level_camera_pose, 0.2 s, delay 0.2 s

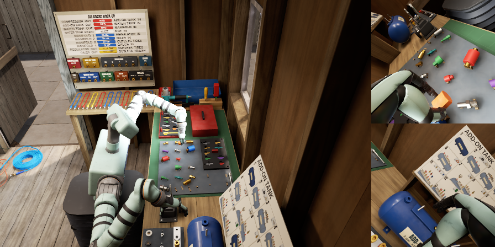R -73 999 710, 0 100 0, 100 0 6, 81, tips 13 -10 103, 18 89 104, 3 90 105. L -57 1257 1455, -2 99 14, -18 -15 97, 11, tips 13 -22 104, 13 -54 105, 6 -38 53. Base. Camera 1359, -1 60 80, 100 2 0
R482750427500600500600500506081t500500500i500500500m500500500 L486814614498599514482485597011t500500500i500500500m500500500 B500500500

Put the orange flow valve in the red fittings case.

L480814642499600508489491599000t501487496i502513496
